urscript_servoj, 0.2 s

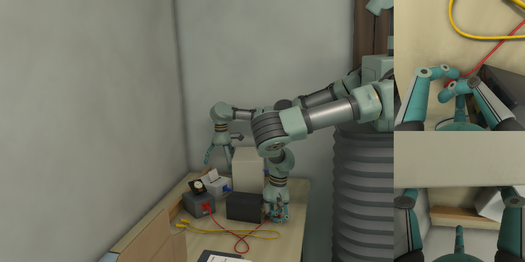R joints 62 13 -21 39 66 -121 -18, 655 -287 105, 0 1 -100, 47 88 1, 142, tips 0 -81 147, 70 40 146, -70 40 146. L joints 80 14 -126 105 76 -69 -14, 416 49 0, 15 -1 -99, 75 66 10, 15, tips 0 -28 100, 9 -3 132, -9 -3 131. Torso joints 431. Base. Camera 338 1173 625, 28 -93 -24, -96 -26 -8
servoj([1.0814, 0.2259, -0.3651, 0.6857, 1.1586, -2.1107, -0.3116]) # right
rq_move(0) # right
set_thumb([0.000, -0.081, 0.147]) # right
set_index([0.070, 0.040, 0.146]) # right
set_middle([-0.070, 0.040, 0.146]) # right
servoj([1.3972, 0.2438, -2.1925, 1.8342, 1.3310, -1.1978, -0.2392]) # left
rq_move(227) # left
set_thumb([0.000, -0.028, 0.100]) # left
set_index([0.009, -0.003, 0.132]) # left
set_middle([-0.009, -0.003, 0.131]) # left
set_torso([0.431])
set_base([0.000, 0.000, 0.0000])

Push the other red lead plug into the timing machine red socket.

servoj([1.0748, 0.2145, -0.4066, 0.5864, 1.0907, -1.9540, -0.4089]) # right
set_middle([-0.069, 0.040, 0.146]) # right
rq_move(254) # left
set_index([0.003, -0.002, 0.128]) # left
set_middle([-0.003, -0.002, 0.128]) # left
set_base([0.000, 0.000, 0.0001])
